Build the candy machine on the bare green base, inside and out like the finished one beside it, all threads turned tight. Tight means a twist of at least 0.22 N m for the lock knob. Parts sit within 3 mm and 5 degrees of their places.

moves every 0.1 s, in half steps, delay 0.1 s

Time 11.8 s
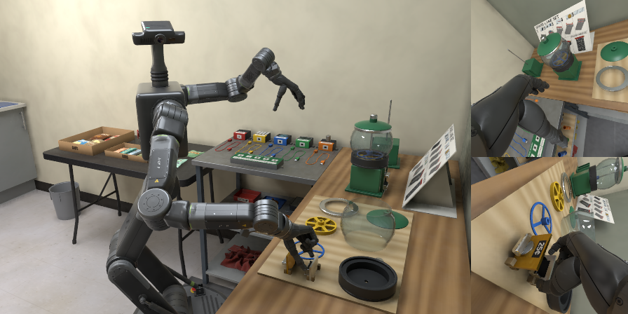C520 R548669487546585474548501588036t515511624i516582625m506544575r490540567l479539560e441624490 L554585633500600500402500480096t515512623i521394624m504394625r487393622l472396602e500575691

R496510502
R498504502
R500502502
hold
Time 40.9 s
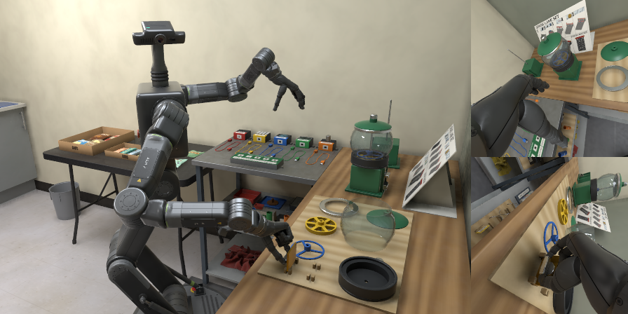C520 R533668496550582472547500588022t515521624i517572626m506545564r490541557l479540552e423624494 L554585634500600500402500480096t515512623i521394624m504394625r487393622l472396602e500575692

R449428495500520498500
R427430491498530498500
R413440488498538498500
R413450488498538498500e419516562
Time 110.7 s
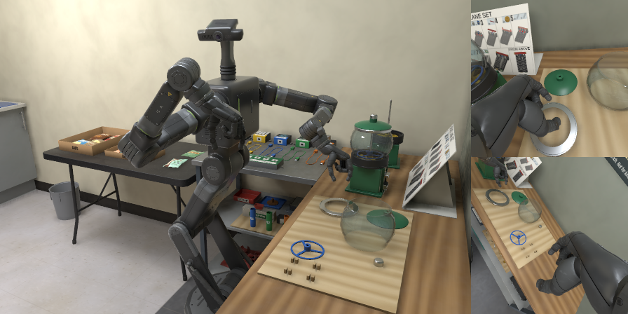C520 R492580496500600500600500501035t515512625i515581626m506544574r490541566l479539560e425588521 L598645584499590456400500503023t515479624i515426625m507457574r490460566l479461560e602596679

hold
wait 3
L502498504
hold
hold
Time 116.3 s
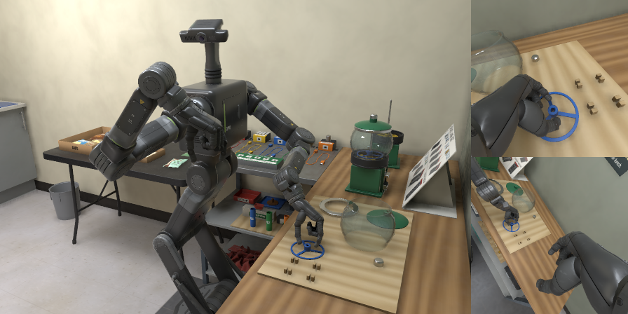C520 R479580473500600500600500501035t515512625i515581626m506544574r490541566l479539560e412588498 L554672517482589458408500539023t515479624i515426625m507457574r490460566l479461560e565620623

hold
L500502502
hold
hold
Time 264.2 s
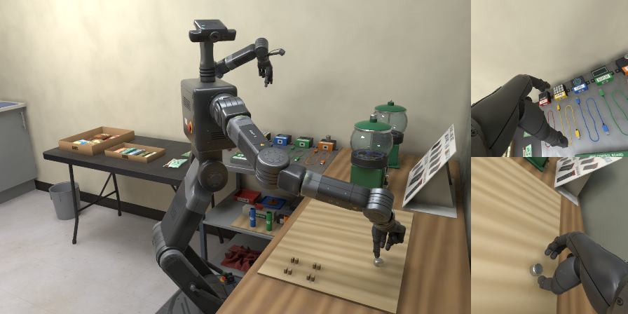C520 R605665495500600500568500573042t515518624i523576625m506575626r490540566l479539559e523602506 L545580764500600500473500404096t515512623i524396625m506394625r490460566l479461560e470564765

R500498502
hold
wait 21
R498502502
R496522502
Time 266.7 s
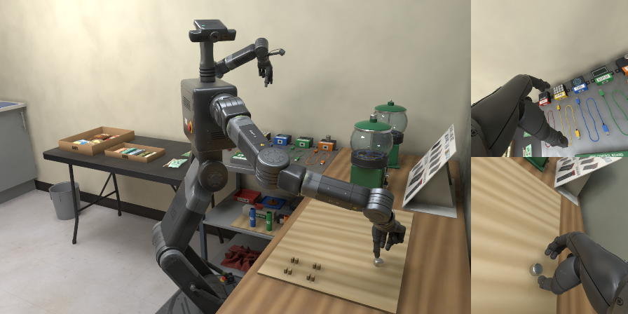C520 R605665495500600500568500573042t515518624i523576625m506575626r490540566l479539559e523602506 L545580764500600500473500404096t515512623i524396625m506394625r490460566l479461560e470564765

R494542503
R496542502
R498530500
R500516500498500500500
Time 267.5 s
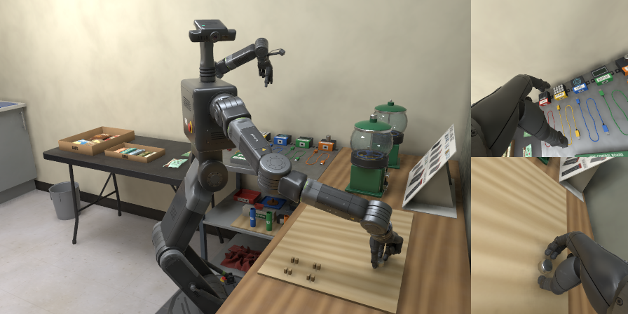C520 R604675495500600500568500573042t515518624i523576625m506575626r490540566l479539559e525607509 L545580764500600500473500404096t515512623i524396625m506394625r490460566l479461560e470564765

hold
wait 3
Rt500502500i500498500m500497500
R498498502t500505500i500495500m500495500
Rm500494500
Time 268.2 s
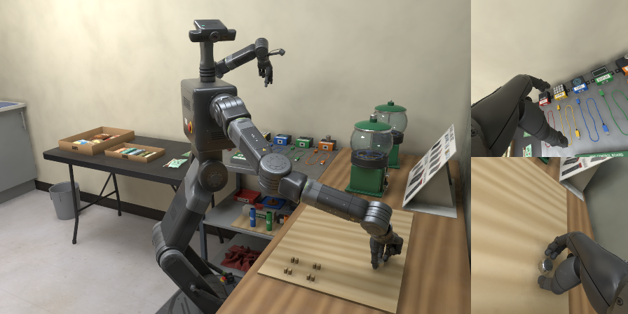C520 R604675495500600500568500573040t515519624i523575625m506574626r490540566l479539559e525607509 L545580764500600500473500404096t515512623i524396625m506394625r490460566l479461560e470564765

Rt500504500i500495500m500494500
Rt500504500i500495500m500494500
Ri500495500m500494500
Rt500504500i500495500m500494500
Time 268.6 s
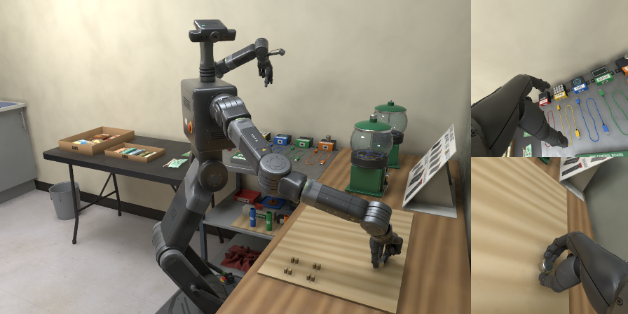C520 R604675495500600500568500573028t515524624i523568625m506567626r490540566l479539559e525607509 L545580764500600500473500404096t515512623i524396625m506394625r490460566l479461560e470564765

Rt500504500i500495500m500499499
Rt500499500i500495500m500500499
Rt500501500i500499500m500498499
Rt501509498i500497499m500493499r500500499
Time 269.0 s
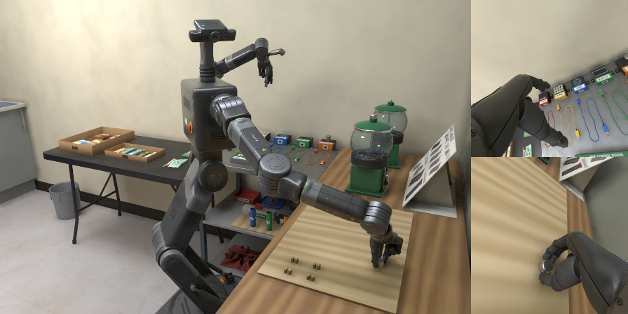C520 R604675495500600500568500573025t515524625i524564626m506565625r490540566l479539559e525607509 L545580764500600500473500404096t515512623i524396625m506394625r490460566l479461560e470564765

Rt502518495i499494497m500491497r500500497l501500497
Rt502519495i499493498
Ri499493498m499491497r500500497
Rt501517496r500500497l501500497
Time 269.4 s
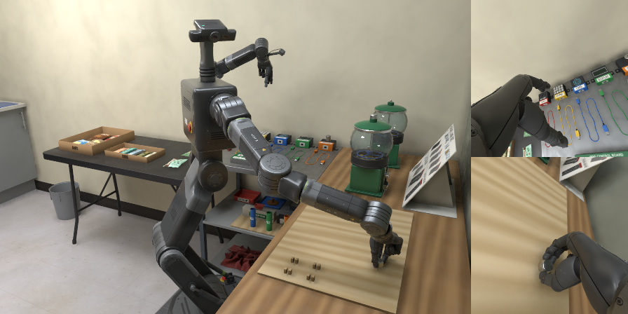C520 R604675495500600500568500573022t516526624i524563625m506563625r490540564l479539557e525607509 L545580764500600500473500404096t515512623i524396625m506394625r490460566l479461560e470564765

Rr500500497
Ri498492498r500500497
Rr500500497l500500498
hold
Rr500501497l500501498
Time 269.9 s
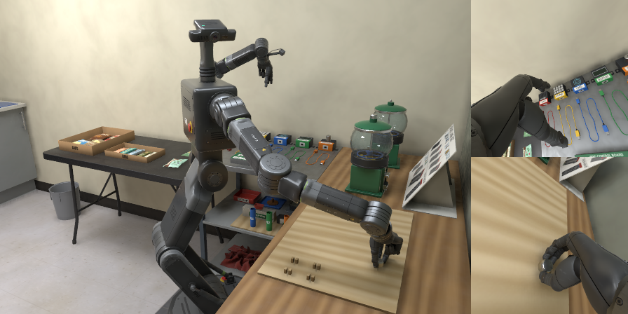C520 R604675495500600500568500573021t516526624i523563625m505563626r491540559l479539553e525607509 L545580764500600500473500404096t515512623i524396625m506394625r490460566l479461560e470564765

hold
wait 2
Rt500516495m501492496r499501499l500501499
hold
hold
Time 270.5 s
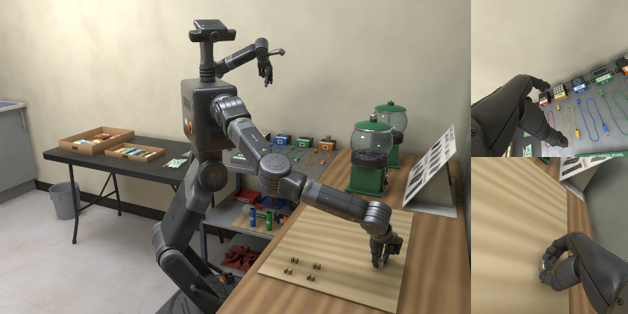C520 R604675495500600500568500573021t515526624i523563625m506563625r490541557l479541551e525607509 L545580764500600500473500404096t515512623i524396625m506394625r490460566l479461560e470564765

hold
Rt501517496r500502499l500501500
hold
hold
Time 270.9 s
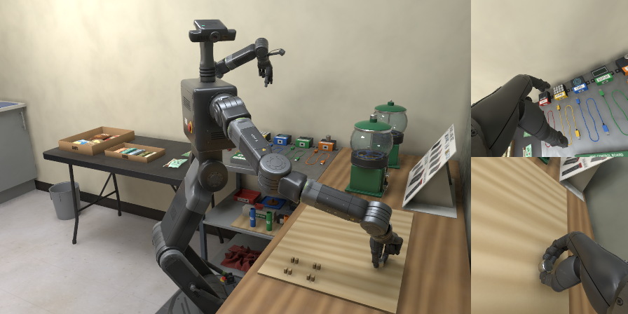C520 R604675495500600500568500573022t515526624i523563625m507563625r490543556l478541551e525607509 L545580764500600500473500404096t515512623i524396625m506394625r490460566l479461560e470564765

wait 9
Rt502517496
hold
R500494502
R500488502
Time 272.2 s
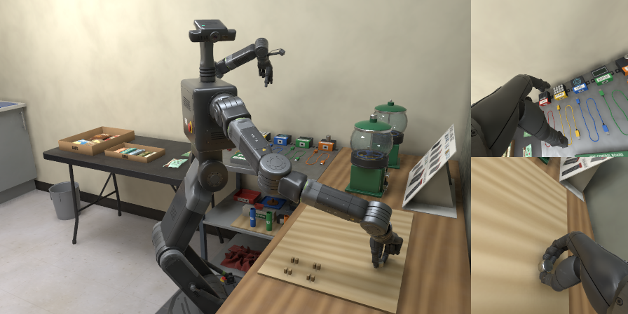C520 R604675495500600500568500573022t515526624i523563625m507563625r490543556l478542551e525607509 L545580764500600500473500404096t515512623i524396625m506394625r490460566l479461560e470564765

R500476502
R500464502500502500500
R504448500500504500500
R510434499500506500500t503518495i499492497m499490496e494462482
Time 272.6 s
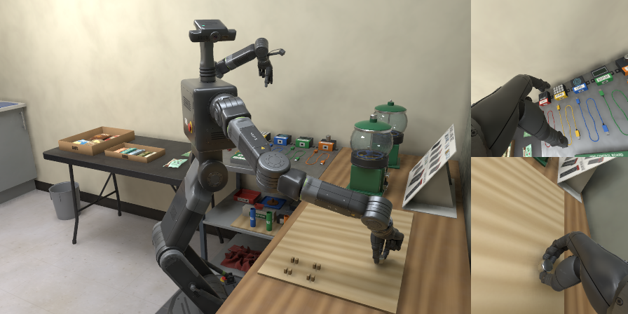C520 R604670495500600499569501573022t515526625i523563625m507563625r490543556l478542551e524605507 L545580764500600500473500404096t515512623i524396625m506394625r490460566l479461560e470564765

R526416494500512500500t503521494i499490497m499489496e505454486
R539402490500518500500t503523493m499488495
R551396487502522500500i498489496
R559396485500526500500
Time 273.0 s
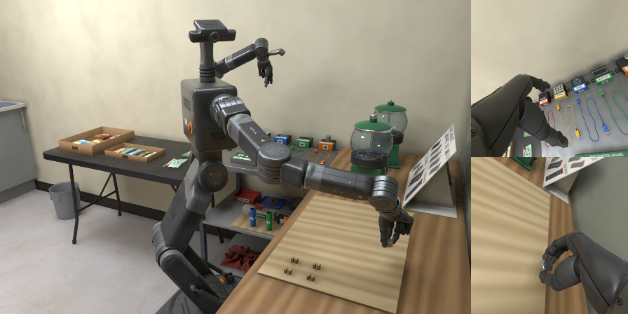C520 R610654493500600500575500566021t516527624i524563625m506562625r490543556l478542551e524597505 L545580764500600500473500404096t515512623i524396625m506394625r490460566l479461560e470564765

R563398484500530500500
R563398484500532500500
R557392489500534500500
R548386498500536498500
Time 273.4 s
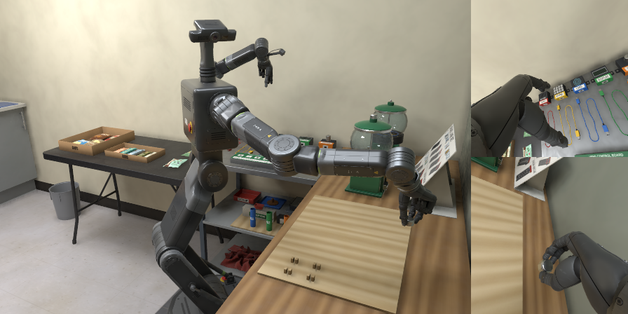C520 R622635489499600500587500550021t516527624i524563625m506562625r490543556l478542551e534593508 L545580764500600500473500404096t515512623i524396625m506394625r490460566l479461560e470564765

R537380505498538498500
R525380510498540498500
R517378514500540498500
R512378519500540500500
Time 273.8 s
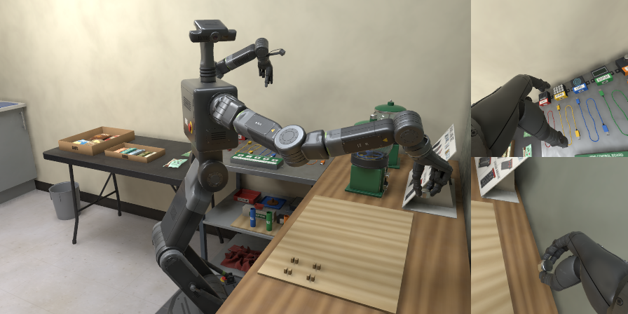C520 R629612490500600500597500525021t516527625i524563625m506562625r490543556l478542551e539586510 L545580764500600500473500404096t515512623i524396625m506394625r490460566l479461560e470564765

R506378524500540500500
R500380526500540500500
R496398524500534498500t501523493
R494426521500524500500
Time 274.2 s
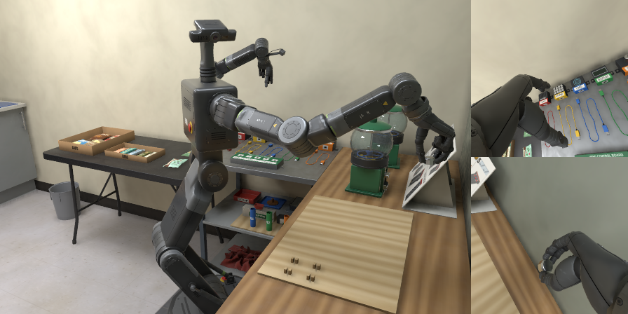C520 R630589494500600500600500499021t516526625i524563625m506562625r490543556l478542551e543580512 L545580764500600500473500404096t515512623i524396625m506394625r490460566l479461560e470564765

R495458511500512500500
hold
R498494502
R498498502500500500500
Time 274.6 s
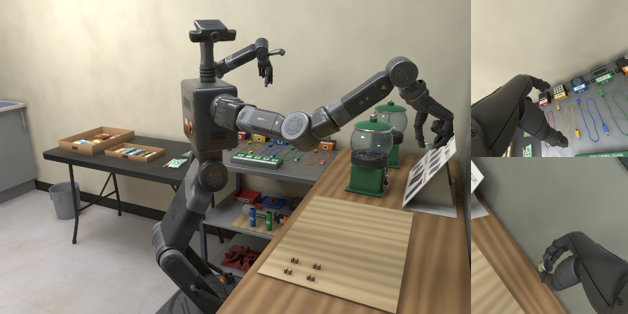C520 R630582495500600500600500491021t515527624i524563625m506562625r490543556l478542551e545577514 L545580764500600500473500404096t515512623i524396625m506394625r490460566l479461560e470564765

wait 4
R496498502
hold
hold
hold
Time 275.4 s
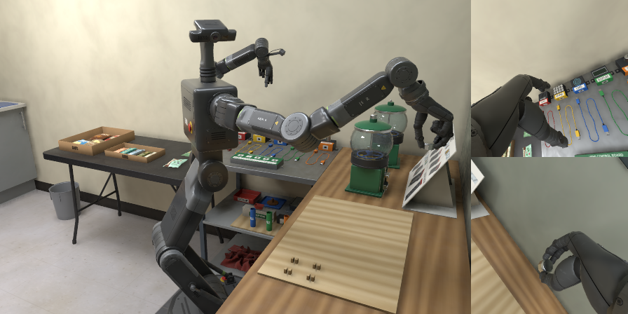C520 R630582496500600500600500491021t515527624i524563625m506562625r490543556l478542551e545577514 L545580764500600500473500404096t515512623i524396625m506394625r490460566l479461560e470564765

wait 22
Re489492491
Re487484487
Re483480486 Le498498500
Re485482487 Le500502500
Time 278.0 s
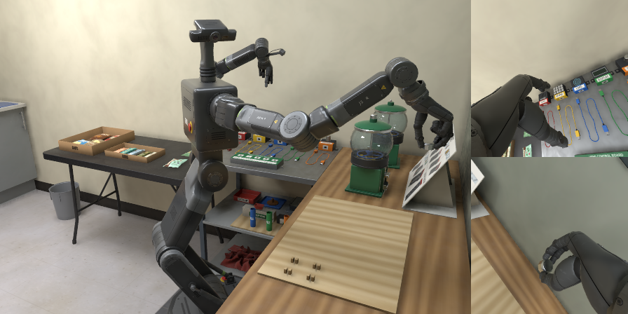C520 R630582496500600500600500490021t515527624i524563625m506562625r490543556l478542551e543576513 L545580764500600500473500404096t515512623i524396625m506394625r490460566l479461560e470564765

Re485482489
Re487482491 Le500498500
Re487484493
Re485486493
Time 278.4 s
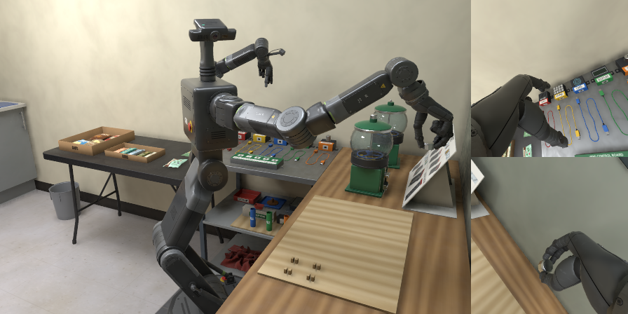C520 R630582496500600500600500491021t515527624i524563625m506562625r490543556l478542551e540572511 L545580764500600500473500404096t515512623i524396625m506394625r490460566l479461560e470563765

hold
Re487484495
hold
Re487482495
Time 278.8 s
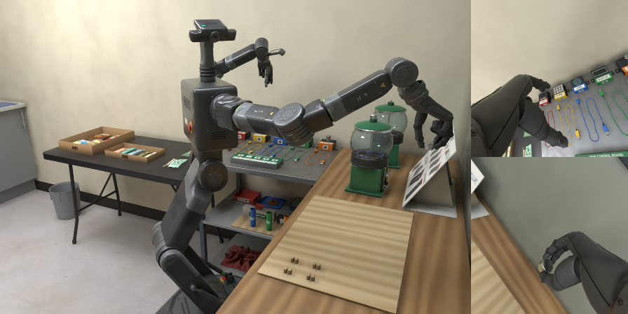C520 R630582496500600500600500491021t515527624i524563625m506562625r490543556l478542551e538570510 L545580764500600500473500404096t515512623i524396625m506394625r490460566l479461560e470564765

hold
hold
hold
hold
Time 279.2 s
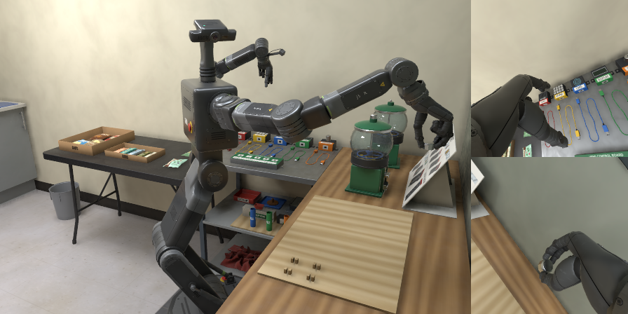C520 R630582495500600500600500491021t515527624i524563625m506562625r490543556l478542551e537567509 L545580764500600500473500404096t515512623i524396625m506394625r490460566l479461560e470564765

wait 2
B501500504
B502499512
Rt501523492i498490497m500488494 B503499522
R500498502 B505498532
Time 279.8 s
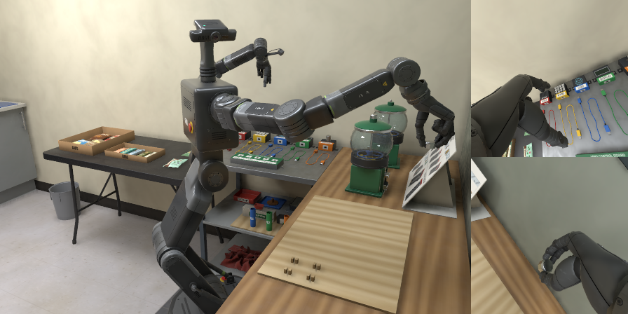C520 R633582499500600500600500493021t515527624i524563625m506562625r490543556l478542551e539567510 L542580766500600500475500403096t515512623i524396625m506394625r490460566l479461560e469564765

B507498541
B508497550
B509497557
Rt501517496i498492498m500490496 B510497564
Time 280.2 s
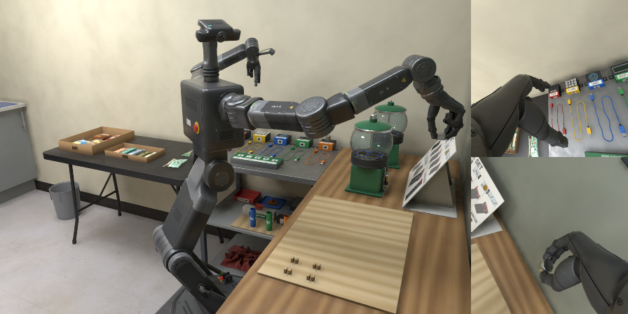C520 R652582520500600500600500506021t515527624i524563625m506563625r490543556l478542551e555567518 L527580773500600500488500401096t515512623i524396625m506394625r490460566l479461560e456564763

Rt501516496 B511497568
Rt501517496 B512497574
Rt502520494i499491497m500489495 B513497577
Rt502523493i499490497m500488495 B513497581
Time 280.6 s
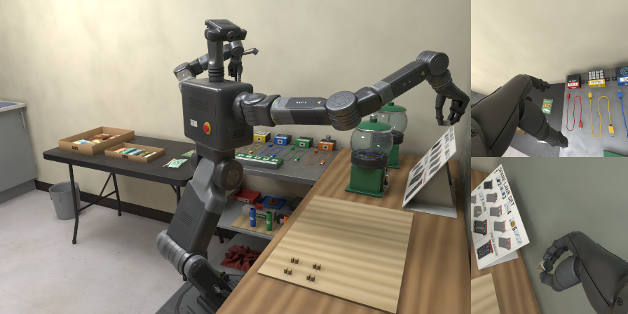C520 R676582560500600500596500526021t515526624i523563625m506562625r490543556l478542551e581567537 L501580781500600500509500400096t515512623i524396625m506394625r490460566l479461560e434564757

Rt502524492m500488494 B513496582
Rt501518495i499493498m500490496 B513496582
Rt501516496m500491496 B514496582
B513496580
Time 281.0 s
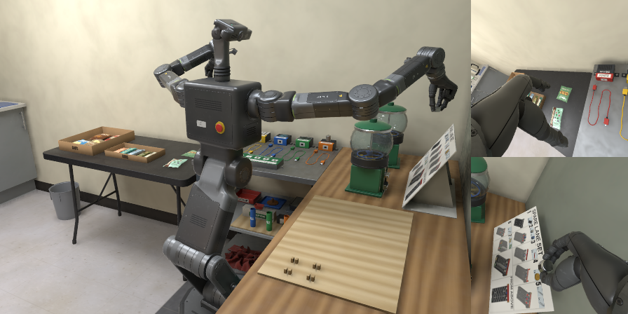C520 R693582612500600500587500549021t515526624i524563625m506563625r490543556l478542551e606567566 L470580784500600500533500406096t515512623i524396625m506394625r490460566l479461560e411564744

Rt502518495i498492497m500490496 B513496577
Rt502520494i498491497m500489495 B512497572
Rt502523493i498490497m500488495 B511497566
Rt502524493 B509498561
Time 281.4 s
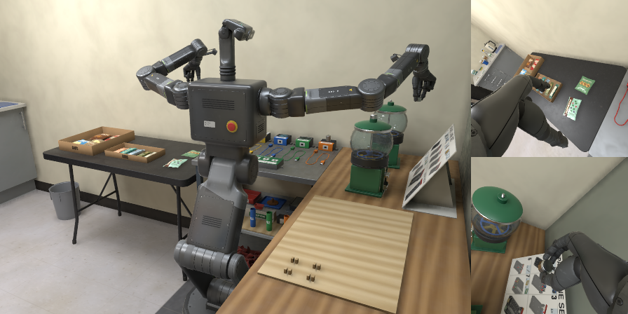C520 R697583662500600500574500567021t515526624i523563625m506562625r490543556l478542551e623567598 L441580780500600500553500415096t515512623i524396625m506394625r490460566l479461560e392564727

B508498554
B507498545
B506498537
B505498528
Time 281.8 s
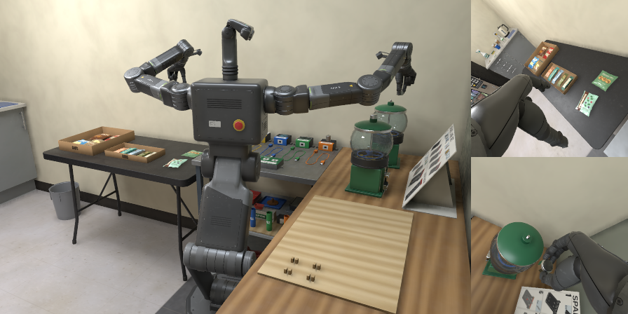C520 R693582695500600500563500578021t515527624i523563626m507563625r490543556l478542551e630567623 L422580773500600500566500424096t515512623i524396625m506394625r490460566l479461560e381564712

B503499519
B501499509
Rt503522493
Rt502516496i499493498m499491496
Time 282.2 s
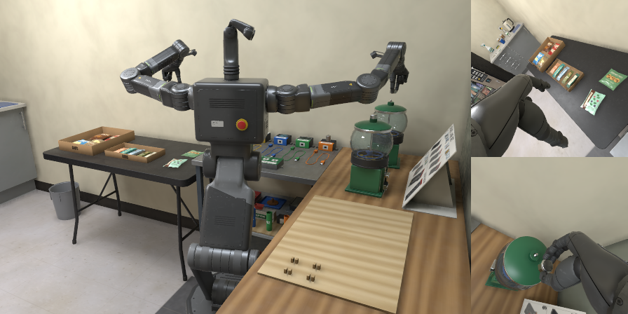C520 R691583706500600500559500581021t515527624i523563626m507563625r490543556l478542551e632567633 L417580770500600500569500428096t515512623i524396625m506394625r490460566l479461560e378564706

hold
hold
Rt501517495
hold
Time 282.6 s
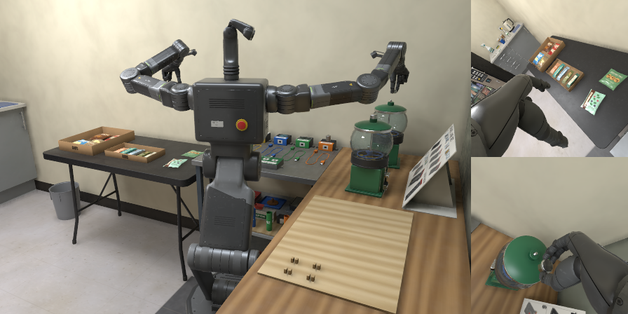C520 R691582705500600500559500581021t515526625i524563626m506563625r490543556l478542551e632567633 L417580770500600500569500428096t515512623i524396625m506394625r490460566l479461560e378564706

hold
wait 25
Ri498492497
hold
hold
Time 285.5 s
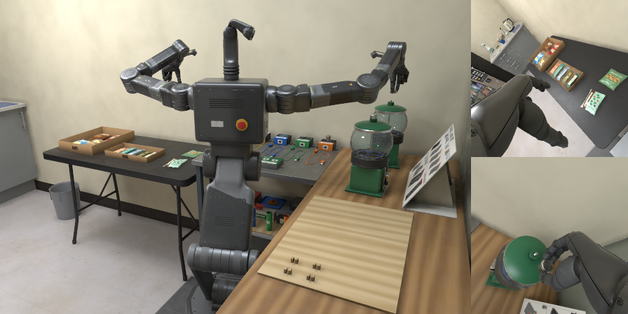C520 R691582706500600500559500581021t515526624i524563625m506563625r490543556l478542551e632567633 L417580770500600500569500428096t515512623i524396625m506394625r490460566l479461560e378564706

hold
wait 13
Rt500517495
hold
hold
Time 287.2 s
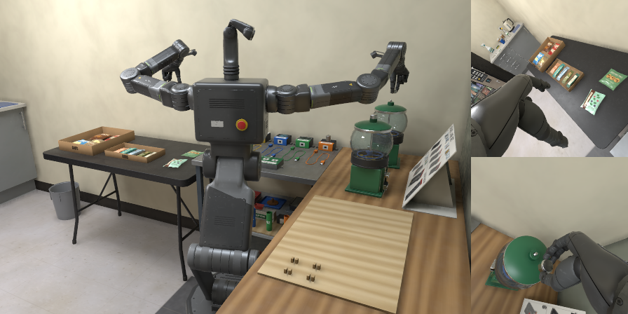C520 R691582706500600500559500581021t515526624i523563625m506563625r490543556l478542551e632567633 L417580770500600500569500428096t515512623i524396625m506394625r490460566l479461560e378564706

hold
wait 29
Rt502517495i499493498m500491496
hold
hold
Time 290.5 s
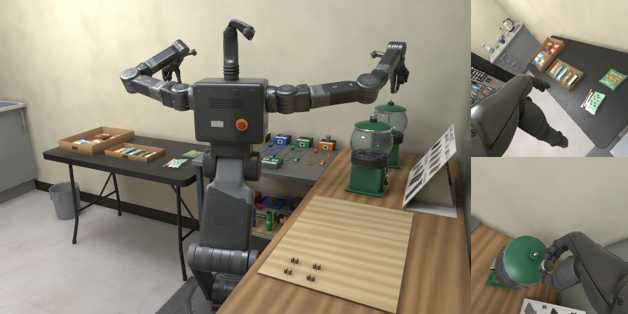C520 R691582706500600500559500581021t515526624i523563625m506563625r490543556l478542551e632567633 L417580770500600500569500428096t515512623i524396625m506394625r490460566l479461560e378564706

hold
hold
R501500510500498500500
R504504522500494500500
R508518547500486500500
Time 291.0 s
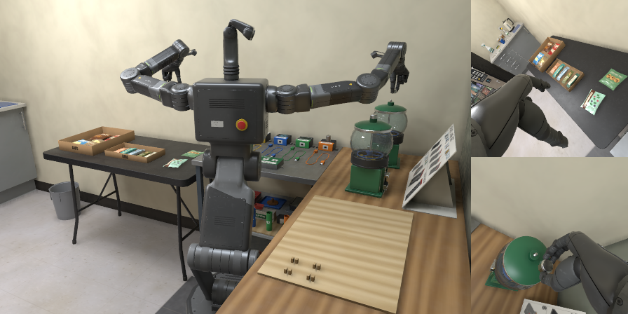C520 R691583707500600500558500581021t515526624i523563625m506563625r490543556l478542551e632567633 L417580770500600500569500428096t515512623i524396625m506394625r490460566l479461560e378564706

R512530561498484498500
R509534549498488498500t502518495i499492498m500490496
R504528522500494498500t502520494i499491497m500489495
R500516502t502522494i498490497m500488495
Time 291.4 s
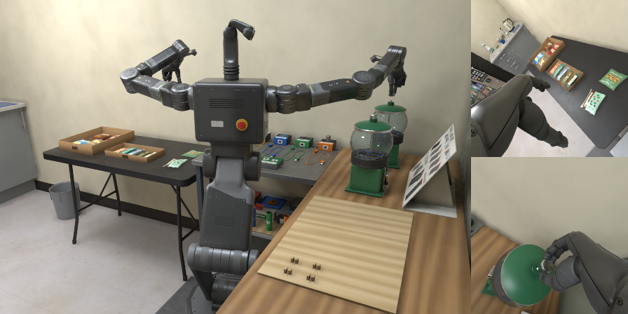C520 R694589716500600499551501586021t515526624i523563625m506562625r490543556l478542551e631566644 L417580770500600500569500428096t515512623i524396625m506394625r490460566l479461560e378564706

R497506494t501517496i498493498m500491496
R498500496
hold
hold
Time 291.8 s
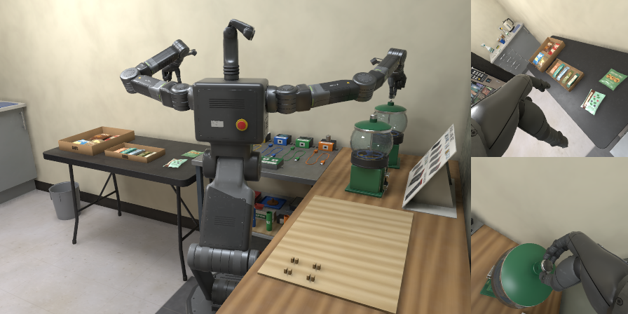C520 R694591716500600500551500586021t515526625i523563625m506562625r490543556l478542551e631567643 L417580770500600500569500428096t515512623i524396625m506394625r490460566l479461560e378564706

hold
hold
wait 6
R496498498
R494500497
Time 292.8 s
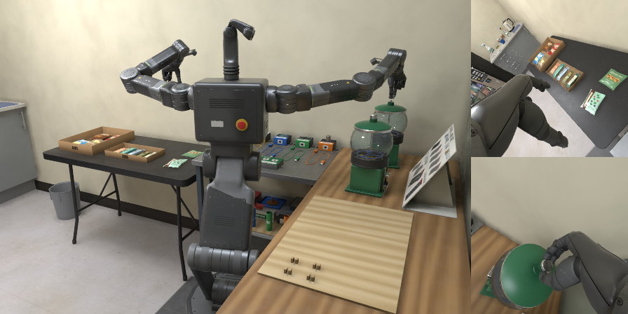C520 R694591716500600500551500586021t515526625i523563625m506562625r490543556l478542551e631567644 L417580770500600500569500428096t515512623i524396625m506394625r490460566l479461560e378564706

R494504497
R496506498
R496506500
R498506500
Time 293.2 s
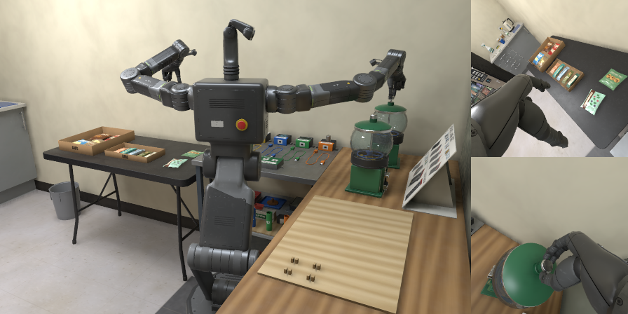C520 R693592716500600499551500586021t515526625i523563625m506562625r490543556l478542551e631568642 L417580770500600500569500428096t515512623i524396625m506394625r490460566l479461560e378564706

R498506498
R498504498
R498506498t501519494i499492498m500490496
Rt501522493i499491497m500489495
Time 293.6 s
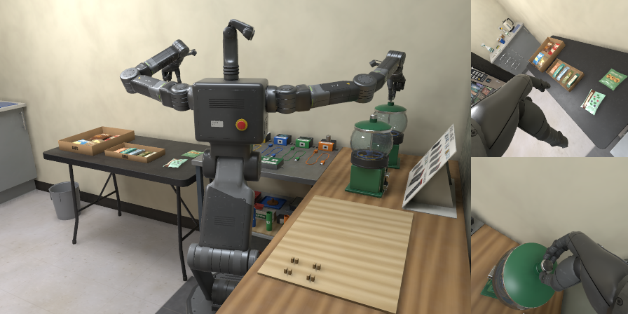C520 R693593716501600500551500586021t515526625i523563625m506562625r490543556l478542551e631569642 L416580770500600500569500428096t515512623i524396625m506394625r490460566l479461560e378564706

R500498500500500500500t501524492i499490497m500488495
R500498498
Rt502523493
hold
